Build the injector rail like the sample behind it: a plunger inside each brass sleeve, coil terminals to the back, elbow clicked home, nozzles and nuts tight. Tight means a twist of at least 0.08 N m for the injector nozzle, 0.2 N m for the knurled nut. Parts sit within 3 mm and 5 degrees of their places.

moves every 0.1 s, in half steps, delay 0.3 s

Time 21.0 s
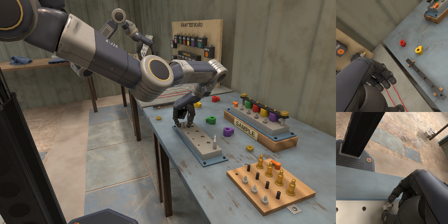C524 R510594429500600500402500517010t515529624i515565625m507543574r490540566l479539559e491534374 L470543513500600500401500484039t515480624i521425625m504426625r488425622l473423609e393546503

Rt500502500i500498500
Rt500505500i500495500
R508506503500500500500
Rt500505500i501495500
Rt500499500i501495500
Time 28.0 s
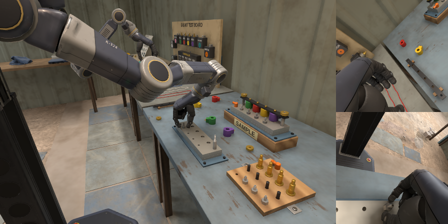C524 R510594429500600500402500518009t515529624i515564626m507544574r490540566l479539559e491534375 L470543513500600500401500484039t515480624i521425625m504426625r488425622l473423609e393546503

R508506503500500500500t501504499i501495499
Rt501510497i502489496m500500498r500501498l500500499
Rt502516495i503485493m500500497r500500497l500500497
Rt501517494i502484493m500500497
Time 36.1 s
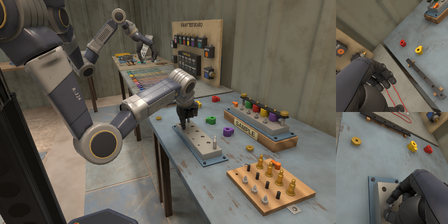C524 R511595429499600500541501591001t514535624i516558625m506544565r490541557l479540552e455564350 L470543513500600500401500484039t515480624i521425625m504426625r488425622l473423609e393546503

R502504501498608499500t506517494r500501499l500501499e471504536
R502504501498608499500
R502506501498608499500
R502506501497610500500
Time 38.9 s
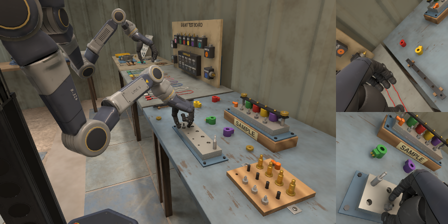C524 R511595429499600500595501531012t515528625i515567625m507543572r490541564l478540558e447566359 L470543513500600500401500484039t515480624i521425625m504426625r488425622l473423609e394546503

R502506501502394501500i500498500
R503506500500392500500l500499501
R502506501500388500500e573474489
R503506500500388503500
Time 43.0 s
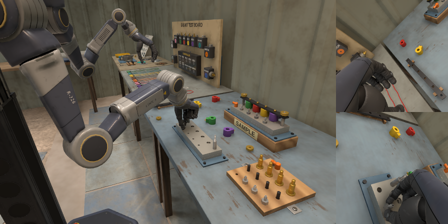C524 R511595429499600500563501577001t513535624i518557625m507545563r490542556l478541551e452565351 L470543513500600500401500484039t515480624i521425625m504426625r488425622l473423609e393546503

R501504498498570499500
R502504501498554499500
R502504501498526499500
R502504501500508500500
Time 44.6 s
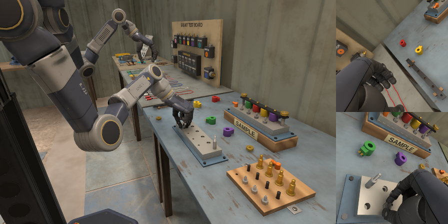C524 R511595428500600501599500490001t517535624i518558625m507545563r490543556l478542551e458562360 L470543513500600500401500484039t515480624i521425625m504426625r488425622l473423609e394546503

R502504501499536502500
R502504501500544500500
R502504501500544500500
R502504501500528500500
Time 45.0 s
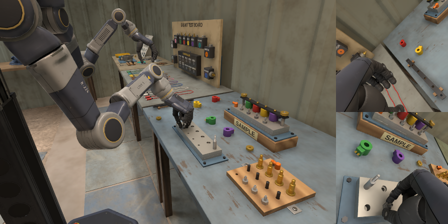C524 R511595428500600500597500476001t517535624i518558625m507545563r490543556l478542551e460561364 L470543513500600500401500484039t515480624i521425625m504426625r488425622l473423609e393546503

hold
hold
R502504501499520502500
R502504501499538502500
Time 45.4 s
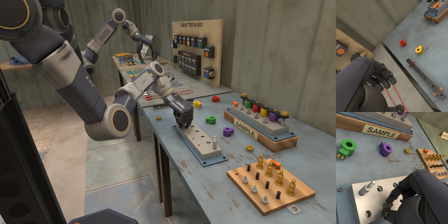C524 R510595428500600500590500456001t517535624i518558625m507545563r490543556l478542551e462559368 L470543513500600500401500484039t515480624i521425625m504426625r488425622l473423609e394546503

R503506502500546500500
R503506502500544500500
R502504501500528500500
hold
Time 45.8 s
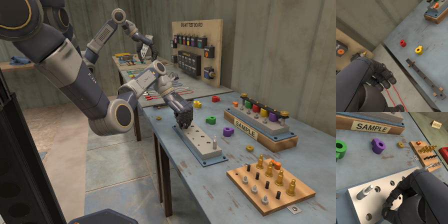C524 R510595428500600500578500437001t517535624i518558625m507545563r490543556l478542551e464557374 L470543513500600500401500484039t515480624i521425625m504426625r488425622l473423609e393546503

hold
hold
R502506501499520502500
R502506501499538502500
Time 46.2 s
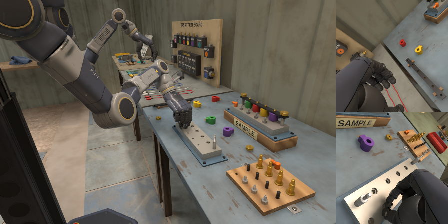C524 R510595428500600500569500428001t516535624i518558625m507545563r490543556l478542551e465555377 L470543513500600500401500484039t515480624i521425625m504426625r488425622l473423609e394546503

R503506502499546502500
R503504502500544500500e493490530
R502506501500528500500
hold
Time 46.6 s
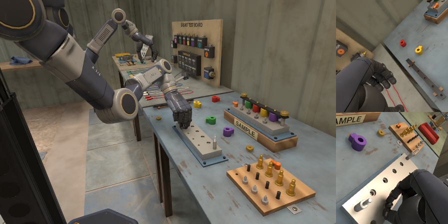C524 R510595428500600500551500414001t515536624i518558625m507545563r490543556l478542551e466552383 L470543513500600500401500484039t515480624i521425625m504426625r488425622l473423609e393546503

Rt509521492
hold
Rt508516494i501483493
R503504500500498503500t503505498i500494498
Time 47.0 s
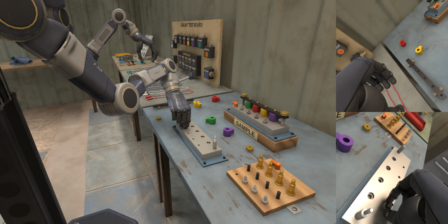C524 R510595428500600500540500409001t514536624i518558625m507545563r490543556l478542551e466551386 L470543513500600500401500484039t515480624i521425625m504426625r488425622l473423609e394546503

R503504500500496503500t500499500i500501500
R504504501500494500500t500498500i500502500
R504506501500492500500t500497500i500503500
R506506502500490500500t500496500i500504500
R506504502500490500500t501495500i499506500m500499505r500500503l500498504
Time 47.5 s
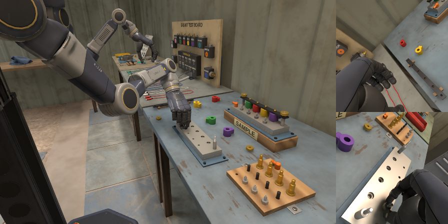C524 R510595428500600500543500410004t514534624i519560625m507545563r490543556l478542551e466551385 L470543513500600500401500484039t515480624i521425625m504426625r488425622l473423609e394546503

Ri498507500m500498507r500499503l500499503
Ri497505500m500498508r500498507l501498506
Rm500500506r500499503l500499502
Ri497501500m500501504l501498503
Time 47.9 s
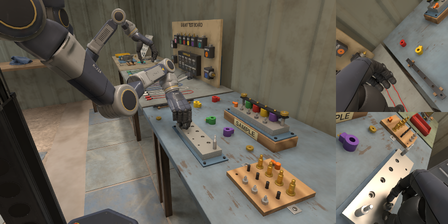C524 R510595428500600500548500412011t515529624i518565625m507544567r490542558l478541553e466552384 L470543513500600500401500484039t515480624i521425625m504426625r488425622l473423609e394546503

R504504501500492500500t500501500i498499500m500501503r500499505l501499504
R504506501500454500500t501504500i500497500r500499504
R504506501500414500500t501514497i502487497m500500498r500500502l500501501
R502506501502394501500t502525492i504477492m500500497r500500497l500500498
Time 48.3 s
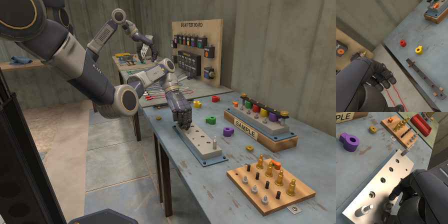C524 R510595428500600500550500413013t515528624i515568625m507543573r490541562l479539557e465552384 L470543513500600500401500484039t515480624i521425625m504426625r488425622l473423609e394546503

R502506501502388501500t502519493i503482494l501500497
R503504500500390500500t498492502i499505502m499500502r500500502l500500501
R503502500498398499500t496490502i499506502r500500502l500500502
R506502499500436497500t495488502i499508502l500500502
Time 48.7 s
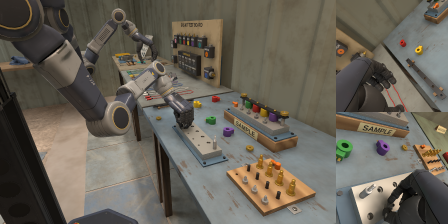C524 R511595429499600500595501469001t518536623i516560624m507544571r490540563l479539557e459561366 L470543513500600500401500484039t515480624i521425625m504426625r488425622l473423609e394546503

R504504501501476498500t498494501r500500502l500500501
Rt500500499i500501500
Rt500503499r500500501
Rt501508500i500496500
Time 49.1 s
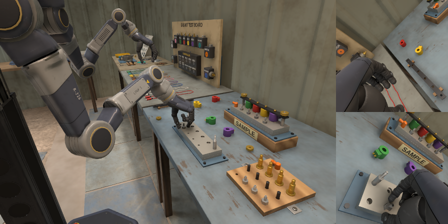C524 R511595429500600500598500517014t514526625i515566626m506544574r490540565l479539559e452564357 L470543513500600500401500484039t515480624i521425625m504426625r488425622l473423609e394546503

Rt500505500i500495500
Rt500504500i500495500
Rt500505500i500494500
Ri501494500
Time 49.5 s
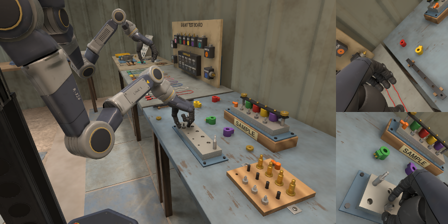C524 R511595429500600500598500517007t515532625i515564626m506544574r490540566l478539559e452565357 L470543513500600500401500484039t515480624i521425625m504426625r488425622l473423609e394546503

Rt500499500i501494500
Rt500502499
Rt501510497i502490497m500500499r500500499l501500499
R503506500t502520494i503483493m500500497r500500497l501500497
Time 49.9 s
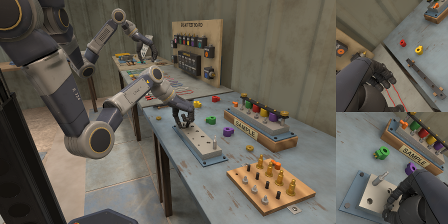C524 R511595429500600500599500517003t515533625i516560626m506544574r490540566l478539559e452565357 L470543513500600500401500484039t515480624i521425625m504426625r488425622l473423609e394546503

Rt503525490i504477489
Rm500500497r500500497
R503506500500502500500t502524491m500500497r500500497l501500497
R503506500500508500500i504477490
R503506500500532503500m500500497r500500497
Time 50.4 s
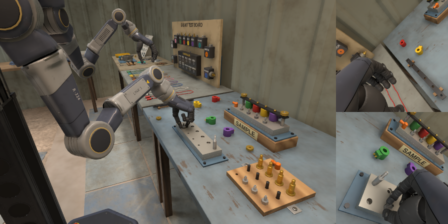C524 R511595429500600500599500517001t515535624i516558626m506544571r490540563l479539557e452565357 L470543513500600500401500484039t515480624i521425625m504426625r488425622l473423609e394546503

R503506500500556503500t503524491m500500497r500500497l500500498
R502506497500566500500
R502506494498570499500t506523491m500500497r500501497l500501498
R502506494499570502500
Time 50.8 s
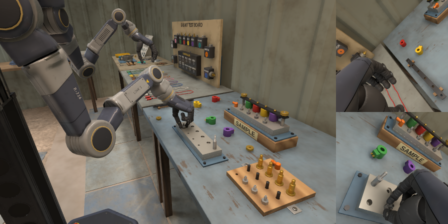C524 R511595429499600500600501501001t513535624i517558626m506544568r491540560l480539554e455563361 L470543513500600500401500484039t515480624i521425625m504426625r488425622l473423609e394546503

R499506494499566502500t510523491m501500497
R499506494499542502500
Rt513523491m500501498r499501499l500501499
hold
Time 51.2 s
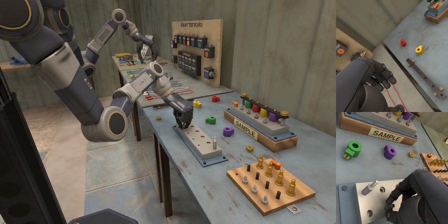C524 R511595429500600501588500452000t509536624i518557626m506544565r491541557l479540552e461559372 L470543514500600500401500484039t515480624i521425625m504426625r488425622l473423609e394546503

Rt514524491
Rt511518494i501483493
Rt504506498i500494498
R501506496499496502500t499499500i500501500
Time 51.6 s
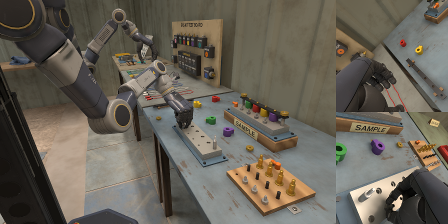C524 R511595429501600501581500441000t509536624i518557626m506545563r490541556l479541551e462558374 L470543514500600500401500484039t515480624i521425625m504426625r488425622l473423609e394546503

R501506496499492502500t499498500i500502500
R500506497499492502500t500497500i500503500
R501506498499490502500t500496500i500504500
R503506502499490502500t503494500i498507499m500499505r500500503l500499504
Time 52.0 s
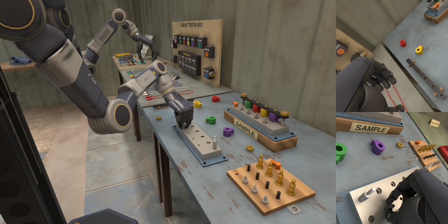C524 R511595429500600500582500443003t509534624i518558626m506545563r490541556l479541551e461558373 L470543514500600500401500484039t515480624i521425625m504426625r488425622l473423609e394546503

Rt504496500i498507499m500498507r500499504l500499503
Rt505497501i498507500m500499508r500499508l500498506
Ri497504500m500500506
Rt502500500m500500505l500500503
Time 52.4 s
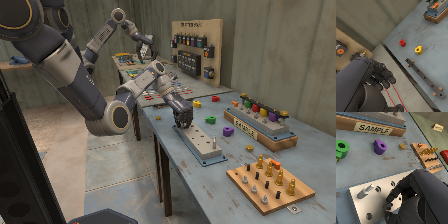C524 R510595428500600500585500448010t510529624i517563625m506544565r490541558l478540553e461559372 L470543513500600500401500484039t515480624i521425625m504426625r488425622l473423609e394546503

R504504501500494500500t502506499i499498500r500500502l501500502
R504504501500470500500t502512497i501492498m500500499r500500499l501501500
R504504501502444501500t503515496i502488497m500500497r500500497l501501497
R503504500502434501500t502513496i502488497l501500497
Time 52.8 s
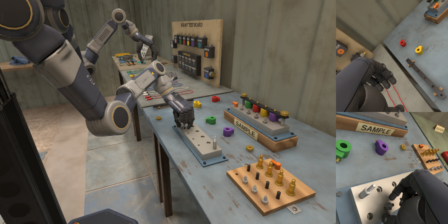C524 R510595429500600500586500449014t513527625i515569625m506543573r490540565l478539558e461559372 L470543513500600500401500484039t515480624i521425625m504426625r488425622l473423609e394546503

R504502498501436498500t502512497i502491498m500500497r500500497l501500498
R506502499501460498500t500509498i501494499m500500497r500500497l500500498
Rt499509497m500500497l500500498
R506504502500498500500t498508498m500500497r500500497l500500498
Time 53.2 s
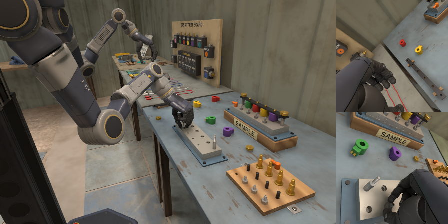C524 R510595429499600500599501486001t516535623i516561623m506543570r490540562l479540556e455563362 L470543513500600500401500484039t515480624i521425625m504426625r488425622l473423609e394546503

Rt498506498i500497499m500500497r500501497l500501498
Rt498503499i500499500m500500497
Rt498504499m500501499
Rt499511496i501492497r500501500
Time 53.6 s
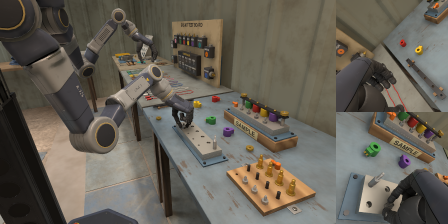C524 R510595429500600500600500498001t516535623i516560624m507543567r490540559l479540553e454564361 L470543513500600500401500484039t515480624i521425625m504426625r488425622l473423609e394546503

Rt500519493i502485494
Rt501520492i503485494m500501499r500502499l500501500
R506504499500506500500t501520492i503485494l500501499
R506506499500528500500m500501498
R506506499500552500500t500519493
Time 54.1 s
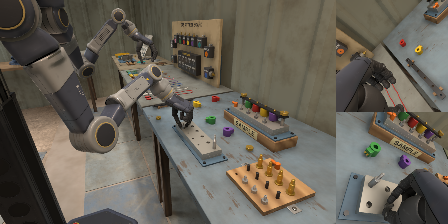C524 R510595429500600500600500498001t516536623i516559623m507544565r490542557l478541552e454564361 L470543513500600500401500484039t515480624i521425625m504426625r488425622l473423609e394546503

R504506498500564500500r499500499
R504506495499568502500t502520493
R502506494499568502500
R502506494497564500500t506520493i501486495
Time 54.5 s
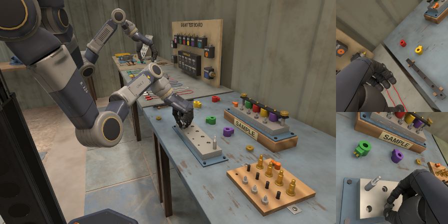C524 R510595429500600501595500467001t513536623i517559623m507545563r490543556l478542551e458561367 L470543513500600500401500484039t515480624i521425625m504426625r488425622l473423609e394546503

R499508494497542500500t507515495i500492498
Rt507510497i499499500m500500501r500500501l501500501
Rt503504499m500499503r500499502l501499502
Rt502507498i500496499
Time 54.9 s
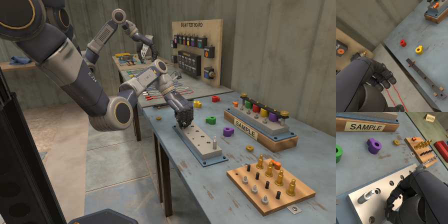C524 R511594429501600500574500432000t513539623i517557623m507545563r490543556l478542551e462557377 L470543514500600500401500484039t515480624i521425625m504426625r488425622l473423609e394546503

Rt501506498
Rt501502499i500499500m500501499r500500499l500500499 L504502501
R501514496499498502500t500499500i500501500m500500498l500501499
R502512497499494502500t500498500i500503500m500500498r500501499
R501512498499492502500t500497500i500505501m500500499r500501499
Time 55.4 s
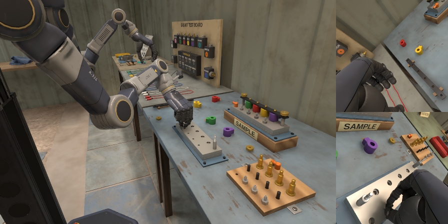C524 R511594429501600500573500431000t513539623i517556623m507544565r490542558l478541553e462556377 L470543513500600500401500484039t515480624i521425625m504426625r488425622l473423609e394546503

R501512498499492502500t500498500
R503512500499492502500
Rt500498500i500503500
Rt500498501
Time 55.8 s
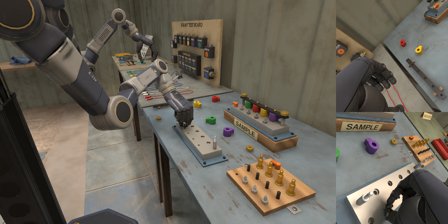C524 R511594429501600500576500435000t514537623i517558623m507544563r490543557l478542552e462557376 L470543513500600500401500484039t515480624i521425625m504426625r488425622l473423609e394546503

Ri500499500
Rt500497501i500497500
Ri500496500
R502504497
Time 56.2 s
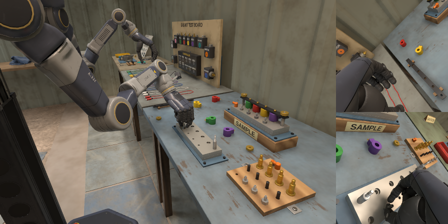C524 R511594429500600500578500437001t514536623i517560624m507545563r490543557l478542552e462557376 L470543514500600500401500484039t515480624i521425625m504426625r488425622l473423609e394546503

R502498497499496502500t500497501
R503498500500476500500e490512470
R503500500500456500500
R501504498500446500500t500496501i499504501m500498503r500500503l500499501
R503506500500442500500i498506502m500499507r500498506l501497503
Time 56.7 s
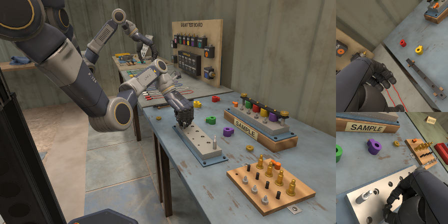C524 R511593428500600500582500443003t514533623i517558623m507545563r490543557l478542552e462558373 L470543514500600500401500484039t515480624i521425625m504426625r488425622l473423609e394546503

R503508502500442500500t501496501i498506502m500500506r500499504l500499503
R503508502500446500500i499504501m500500504r500497504l501498504
R502510501500466500500t501498500i499502500m500500502r500498503l500500505
R503512500500488500500m500500502r500499503
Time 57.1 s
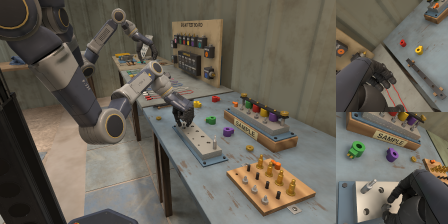C524 R511594428500600500598500482008t514530624i516563625m507543569r490541561l478539554e457562364 L470543513500600500401500484039t515480624i521425625m504426625r488425622l473423609e393546503

R503512500m500500502r500500502l500500502
Ri500501500m499500502r500500502l501500501
Rm499500502r500500501
Rm500500502
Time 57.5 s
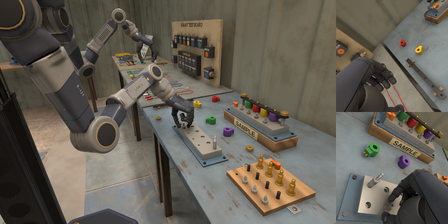C524 R511595428500600500600500498011t515528624i515565625m507543571r490540565l478539559e455563360 L470543514500600500401500484039t515480624i521425625m504426625r488425622l473423609e393546503

Rt500504500i500497500
Rt500505500
Ri500496500
Rt500504500i500496500
Rt500499500i500496500
Ri501495500
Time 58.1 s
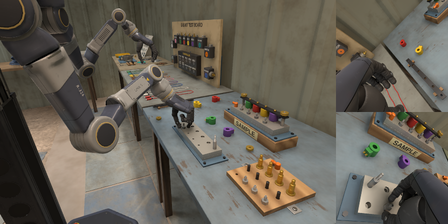C524 R511595428500600500600500498007t515532624i515564625m507543574r490540566l479539559e455563360 L470543514500600500401500484039t515480624i521425625m504426625r488425622l473423609e394546503

Ri501495500
Ri501494500
Ri501493500
Ri501492499
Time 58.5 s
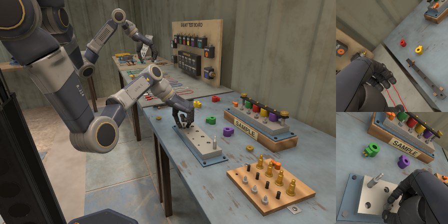C524 R511595428500600500600500497006t515531624i516560626m507543574r490540566l479539559e455563360 L470543513500600500401500484039t515480624i521425625m504426625r488425622l473423609e393546503

Rt500501500
Rt501510498i502488496m500500499r500501499l500500499
Rt502518494i504480491m500500497r500500497l500500497
Rt503523491i505475488
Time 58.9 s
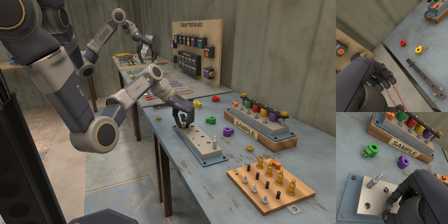C524 R511595428500600500600500497005t515531624i516557627m507543574r490540566l479539559e455563360 L470543513500600500401500484039t515480624i521425625m504426625r488425622l473423609e393546503

R500506503502502501500m500500497r500500497
R499506504502522501500t501522492m500500497r500500497l501501498
R502506501499544502500m500500497l501501498
R500506497499554502500t504522492m500500497r500500497l501501498
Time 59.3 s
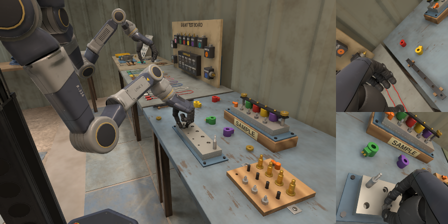C524 R511595428500600500600500497001t515533624i517556626m507543571r490540563l479539557e455563360 L470543513500600500401500484039t515480624i521425625m504426625r488425622l473423609e393546503

R498506496500556500500t506522492m500500497r500501497l500500498
R498506496499556502500
R498506496499552502500t509522492m500500497r500501498l500500498
R495506496499534502500
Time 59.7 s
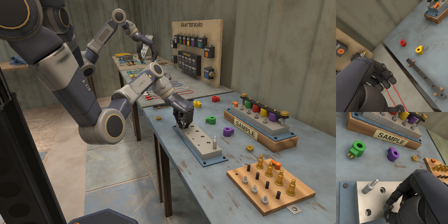C524 R511595429501600501592500461001t510534623i516556626m507543567r490540559l479540554e459560368 L470543514500600500401500484039t515480624i521425625m504426625r488425622l473423609e393546503

Rt512522493i504477490m500501498r500501498l500501498
hold
Rt514522493m500501499r499501499
Rt511516495i502482493
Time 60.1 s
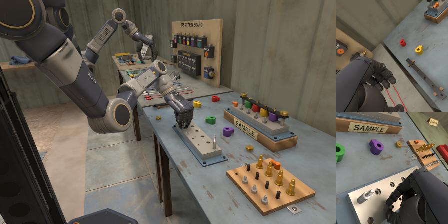C524 R511595429501600501580500440000t508534623i517555626m507544564r490541557l479540552e462558374 L470543514500600500401500484039t515480624i521425625m504426625r488425622l473423609e393546503

R500508497499500502500t503505499i500493498r500500501
R500508497499498502500t499499500i499500500m500499501
R501508498499494502500t499497500i498502500
R501508498499492502500t500496499i499503499
R501508498499490502500t500496499i499504499
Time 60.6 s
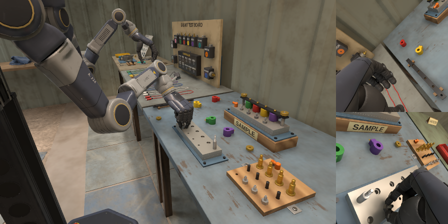C524 R511595428500600500580500440001t509534624i518557627m507545563r490542557l478541551e462558374 L470543514500600500401500484039t515480624i521425625m504426625r488425622l473423609e393546503

R501506498499490502500t503493501i498510499m500500504r500500503l500499504
Rt505496501i498511499m500500506r500499504l500499503
Rt505499501i497510499m500500503l501498506
Rt504501501i498504500m499500506r500498504
